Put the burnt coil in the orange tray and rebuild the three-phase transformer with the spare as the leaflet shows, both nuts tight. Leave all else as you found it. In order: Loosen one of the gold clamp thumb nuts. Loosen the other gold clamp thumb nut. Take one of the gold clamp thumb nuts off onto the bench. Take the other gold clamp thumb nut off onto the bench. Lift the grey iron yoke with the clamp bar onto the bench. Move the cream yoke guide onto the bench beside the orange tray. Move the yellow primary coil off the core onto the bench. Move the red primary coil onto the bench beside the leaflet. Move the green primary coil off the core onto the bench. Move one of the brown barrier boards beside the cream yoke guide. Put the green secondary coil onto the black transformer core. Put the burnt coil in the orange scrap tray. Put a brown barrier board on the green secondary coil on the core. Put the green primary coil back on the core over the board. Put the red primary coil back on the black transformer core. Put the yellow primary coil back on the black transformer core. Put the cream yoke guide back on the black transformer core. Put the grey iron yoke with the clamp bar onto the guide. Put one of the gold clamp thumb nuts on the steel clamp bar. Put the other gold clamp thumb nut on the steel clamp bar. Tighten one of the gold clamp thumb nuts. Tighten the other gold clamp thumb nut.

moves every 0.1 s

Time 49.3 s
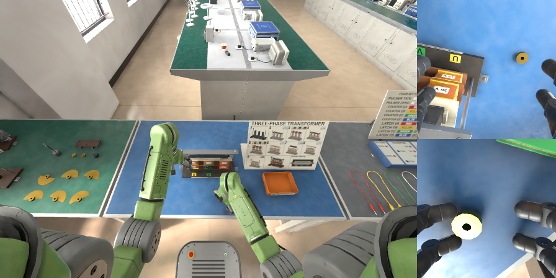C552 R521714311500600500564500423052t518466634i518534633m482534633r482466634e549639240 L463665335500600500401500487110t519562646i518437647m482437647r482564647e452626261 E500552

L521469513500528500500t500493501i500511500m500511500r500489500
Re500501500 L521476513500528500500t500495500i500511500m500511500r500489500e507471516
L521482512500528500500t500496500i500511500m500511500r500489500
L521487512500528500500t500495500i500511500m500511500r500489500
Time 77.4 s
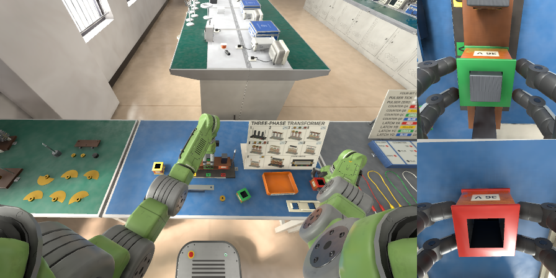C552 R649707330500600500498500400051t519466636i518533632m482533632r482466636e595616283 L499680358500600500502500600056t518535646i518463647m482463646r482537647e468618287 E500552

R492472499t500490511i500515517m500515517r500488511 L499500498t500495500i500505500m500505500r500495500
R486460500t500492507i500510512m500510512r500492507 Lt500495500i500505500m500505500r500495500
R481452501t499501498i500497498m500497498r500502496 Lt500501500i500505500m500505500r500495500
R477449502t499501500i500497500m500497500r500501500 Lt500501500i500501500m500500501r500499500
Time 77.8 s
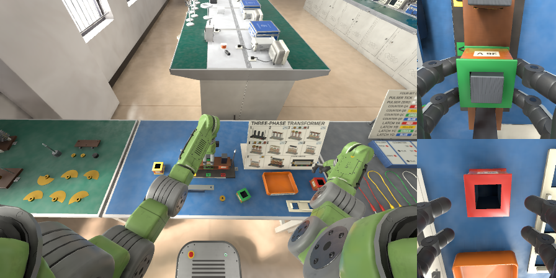C552 R645691331501600501498501400071t519458646i518545646m482545646r482457645e588617279 L500681358500600500502500600049t518532647i518467647m482468647r482532647e468618287 E500552

R475450503 L499497499t500491498i500512497m500512497r500488497
R472452504t500496502 L499486499t500481495i500525492m500525492r500475492
R469454505 L499472500t500475492i500534487m500534487r500465487
R466457505 L499458500i500533488
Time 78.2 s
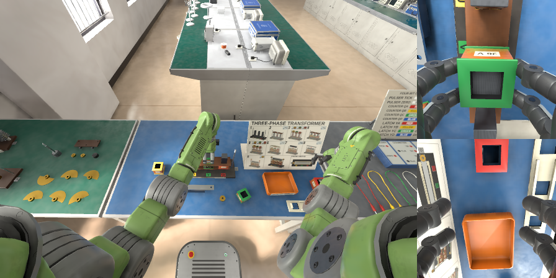C552 R633671333501600501498501400072t518456646i518544647m482544647r482456646e580614276 L500675358500600500502500600045t518530646i518469646m482470646r482531646e468616287 E500552

R462460505 L498450501r500467488
R456468505 L493459515
R451476507e479487497 L488474531e502486516
R447488509 L481488541
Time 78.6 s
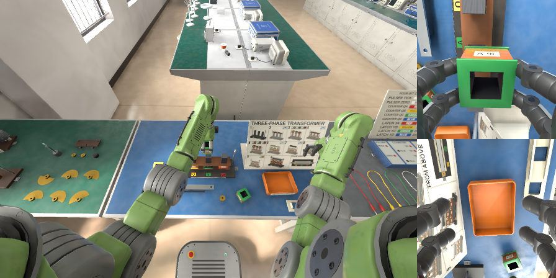C552 R615657337501600501498501400072t518456646i518544647m482544647r482456646e571610275 L497659365500600500502500600045t518530646i518469646m482469646r482530646e469608294 E500552

R445496510 L475498546
R445500509 L469509542
R445499508e489503499 L465517534e487486526
R445499507e482504498 L462524522e484495518
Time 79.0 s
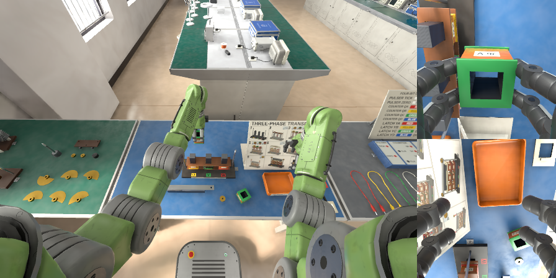C552 R592656341501600500498500400072t518456646i518544647m482544647r482456646e561611271 L485664382500600498502502600045t518530646i518469646m482469646r482530646e466601308 E500552

R444499506e483503500 L460528512e482504510
R444499506 L459532503
R445499508 L459533497
R446500509 L460536491
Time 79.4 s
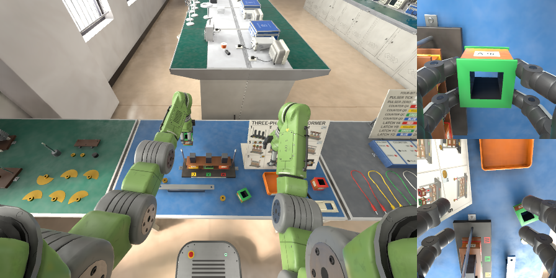C552 R569655345501600500498500400072t518456646i518544647m482544647r482456646e554611271 L469676386500600499502501600045t518530646i518469646m482469646r482530646e458604310 E500552

R446499509 L462536486
R446499508 L464535482
R446499508 L467535480
R446500507 L474531482
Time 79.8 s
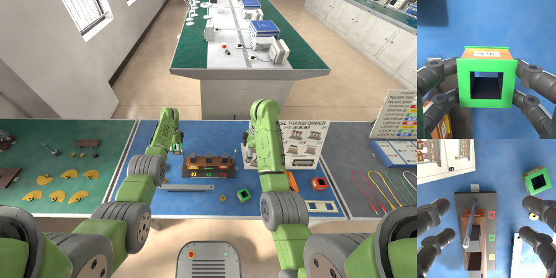C552 R545655350501600500498500400072t518456646i518544647m482544647r482456646e547612275 L453693380500600499502501600045t518530646i518469646m482469646r482530646e451614304 E500552

R447500507 L483525486
R448502508 L491518492
R448506508 L497512496
R449512508 L499507499
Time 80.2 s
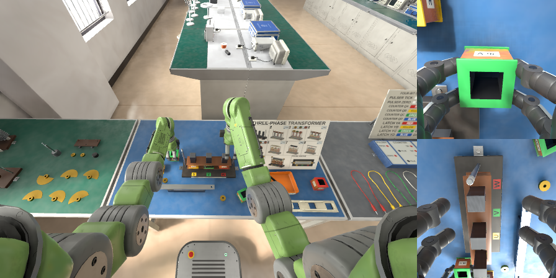C552 R522656354501600499498499400072t518456646i518544647m482544647r482456646e539613281 L448702377500600500502500600045t518530646i518469646m482469646r482530646e449618302 E500552

R452517508 L500504498
R461518506
R471517504 L501499498
R481513502
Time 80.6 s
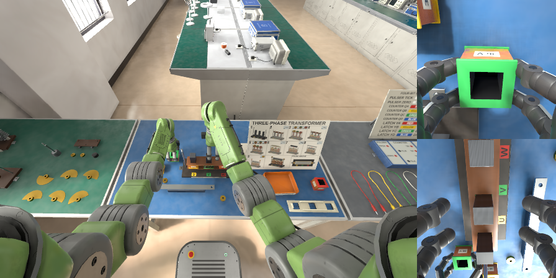C552 R504664357501600499498499400072t518456646i518544647m482544647r482456646e531615286 L448703376500600500502500600045t518530646i518469646m482469646r482530646e449618302 E500552

R489509501
R495506501
R497503500
R499501499
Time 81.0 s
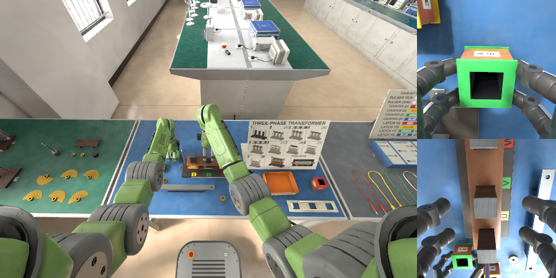C552 R501667358500600499498499400072t518456646i518544647m482544647r482456646e529617287 L448703376500600500502500600045t518530646i518469646m482469646r482530646e449618302 E500552

hold
hold
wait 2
R502499498
hold
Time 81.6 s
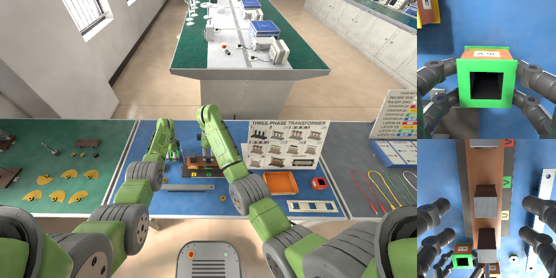C552 R501667358500600500498500400072t518456646i518544647m482544647r482456646e529617287 L448703376500600500502500600045t518530646i518469646m482469646r482530646e449618302 E500552

hold
hold
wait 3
R501509499 Lt500488497i500517496m500517496r500483496
R501520499 Lt499500500i500501500m500501500r500499500
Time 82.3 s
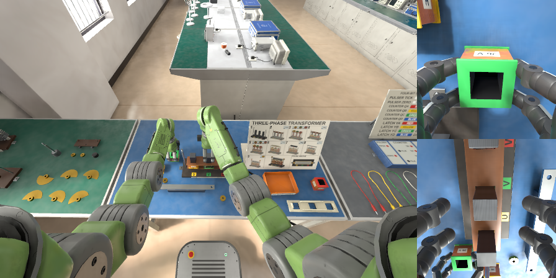C552 R501670358500600500498500400072t518456646i518544647m482544647r482456646e530617287 L448703376500600500502500600045t518530646i518469646m482469646r482531646e449618302 E500552

R501531499 Lt500501500i500499500m500499500r500501500
R500538500t500503496i500497496m500497496r500503496 Lt500501500i500499500m500499500r500501500
R500536499t500505493i500495493m500495493r500505493 Lt500501500i500498500m500498500r500501500
R501530499t500505493i500495493m500495493r500505493 Lt500502500i500498500m500498500r500502500
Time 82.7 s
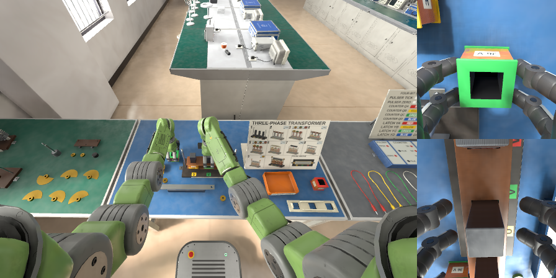C552 R501686358500600499498499400064t518460641i518540642m482539642r482461641e530623287 L448703376500600500502500600050t518533646i518467646m482467646r482533646e449618302 E500552

R501521499t500505493i500496493m500496493r500504493 Lt500509500i500491500m500491500r500509500
R501515498i500496493m500496493r500504493 Lt500513500i500488500m500488500r500513500
R500509499t500503496i500496493m500496493r500505493 Lt500510500
R500506499i500495494m500496494r500503497 Lr500506500
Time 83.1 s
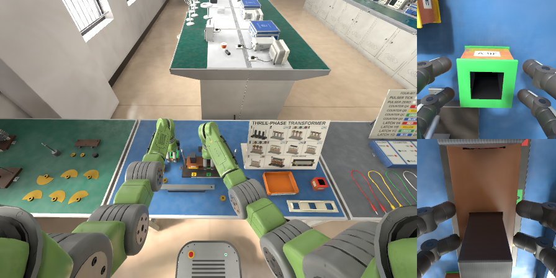C552 R500692358500600500498500400054t518465635i518535634m482535633r482465633e530625286 L448703376500600500502500600073t518545646i518456646m482456646r482544646e449618302 E500552

Rt500502498i500500501m500500501r500499502
Rt500502502i500497501m500497501r500503500
Rt500502504i500494500m500494500r500508498
Rt500504503i500490497m500490497r500512496
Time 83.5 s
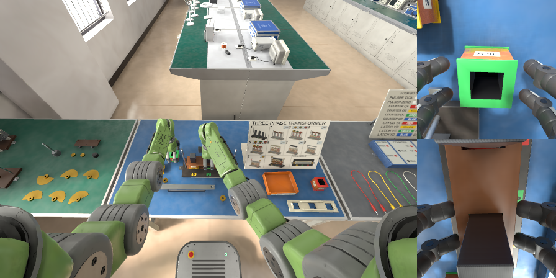C552 R501692358500600500498500400053t518465637i518534634m482534634r482466634e530625286 L448703376500600500502500600074t518545646i518455646m482455646r482545647e449618302 E500552

hold
Rt500505500r500510497
R501499499t500505499
R501497499
R501486499m500492498
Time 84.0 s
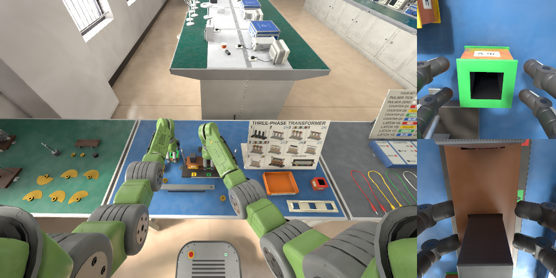C552 R501692358500600500498500400051t518465638i518533633m482533633r482466633e530625286 L448703376500600500502500600074t518545646i518455646m482455646r482545647e449618302 E500552

R501473499 L500497499
R501459499 L500486498
R501450498500500500500e499480503 L501472497e500499499
R500446498 L504460493500501500500
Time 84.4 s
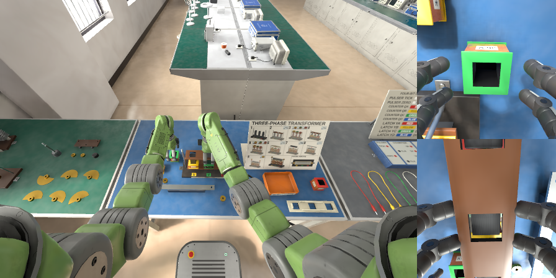C552 R501674358500600501498501400051t518465638i518533633m482533633r482466633e530622286 L448696376500600500502500600074t518545646i518455646m482455646r482545647e449619300 E500552

R502447498 L508452489500503500500
R508455495 L512451485500505500500
R517464493 L516451483499506500500
R531479488 L519454479499507500500
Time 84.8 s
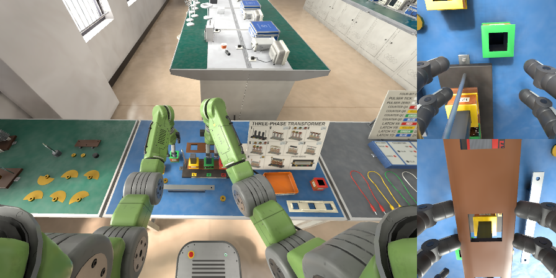C552 R506657356499600501498501400051t518465638i518533633m482533633r482466633e531614286 L454675370500600501509499600075t518545646i518455646m482455646r482545647e451618293 E500552

R542493482 L523457476499509500500
R549499479 L528463472498511500500
R551500479t500505498i500493499m500492499 L532470469498512500500
R551500478 L536481466499513500500
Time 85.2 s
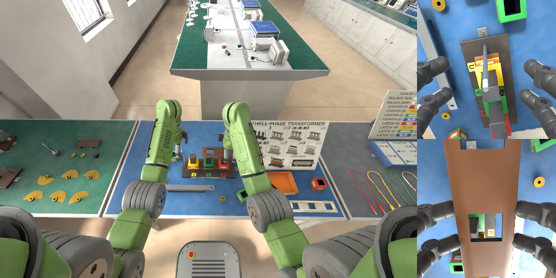C552 R526656348499600501498501400051t518466638i518533634m482533633r482466633e540615276 L465661358500600501525499597075t518545646i518455646m482455646r482545647e454615284 E500552

R550500479 L539491465499514500500
R550500479 L541498466498515500500
R550500479 L543500467498516500500
R550500479 L544502469499515500500
